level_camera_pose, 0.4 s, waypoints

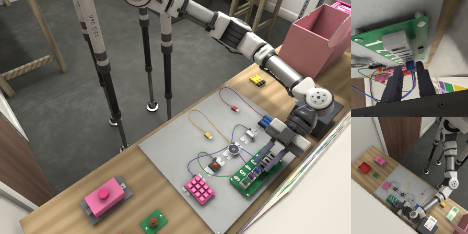R 258 589 294, -62 57 -53, 64 -1 -77, 23. Base. Camera 632, 1 79 61, 100 -2 0
R565647323438557447564499423023 B500500500

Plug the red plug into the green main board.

R568627335451578461536477409023
